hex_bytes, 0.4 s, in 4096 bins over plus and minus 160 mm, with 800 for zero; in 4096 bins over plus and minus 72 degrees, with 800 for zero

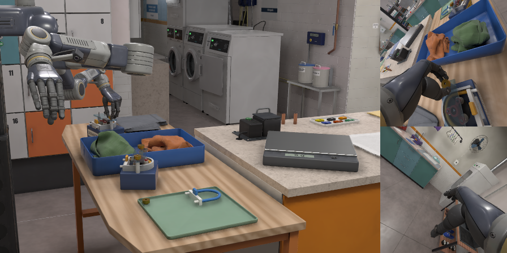R -316 274 1110, 11 94 -32, 41 -34 -84, 96, tips 15 -12 123, 21 106 124, 4 106 125, -13 107 122, -28 104 102. L -383 561 2311, 1 100 1, -76 0 65, 19, tips 16 -29 125, 24 -62 125, 7 -63 125, -10 -43 56, -22 -42 51. Base. Camera 699, 0 26 97, 100 -1 0

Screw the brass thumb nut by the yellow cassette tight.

8008008008008008000008008008008008008008008008008008008008008008007F8800808802804608BE88168C782980A79981480279681D800800800800800800800800800
